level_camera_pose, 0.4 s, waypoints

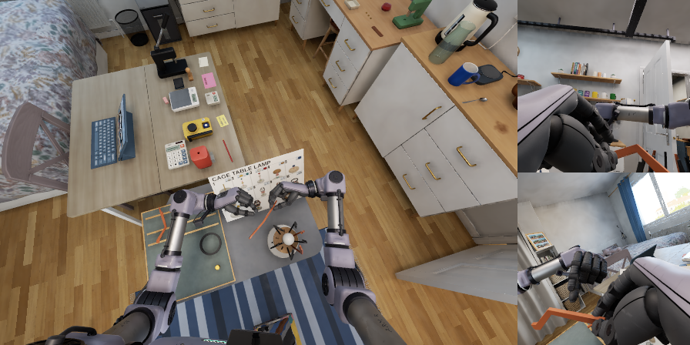R 56 717 147, -66 39 -64, -75 -25 62, 0, tips 15 39 123, 21 53 125, 5 53 124, -12 42 57, -28 40 51. L -20 688 123, 86 36 -36, -51 70 -51, 1, tips 15 -35 123, 21 -58 124, 5 -43 74, -11 -40 65, -27 -38 59. Base. Head 5 69. Camera 1006, 0 93 36, 100 0 0
R514679287434539436425475562000t500500500i500500500m500500500r500500500l500500500 L495672281586536464449570449001t500500500i500500500m500500500r500500500l500500500 B500500500 E500500

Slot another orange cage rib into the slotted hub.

R514679287434540437426474562000t503524489i499485493m500490495r500501499 L473679283578558477441557443000t500503501i501497501r500500501l500501501
